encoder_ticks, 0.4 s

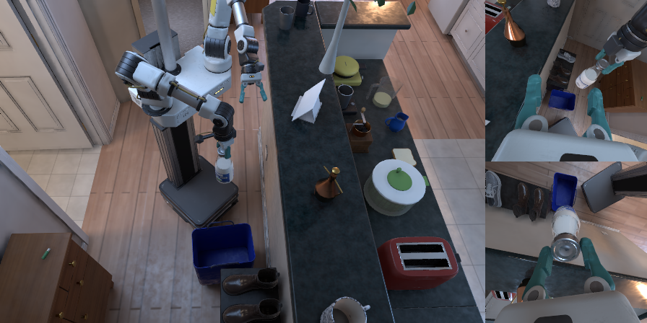R joints 57 32 72 101 148 -71 128, 459 -179 1341, 0 1 -100, -97 24 0, 41. L joints 121 24 143 135 15 12 -34, 420 15 1432, 65 -51 -57, -62 -78 0, 72. Torso joints 936. Camera 975 -666 2340, -36 42 -83, 73 69 3
2695,2410,2872,3202,3735,1242,3507,41,3428,2324,3680,3589,2218,2179,1659,72,936

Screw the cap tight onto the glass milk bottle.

2815,2396,2875,3265,3732,1289,3440,33,3425,2327,3677,3591,2218,2180,1657,72,936
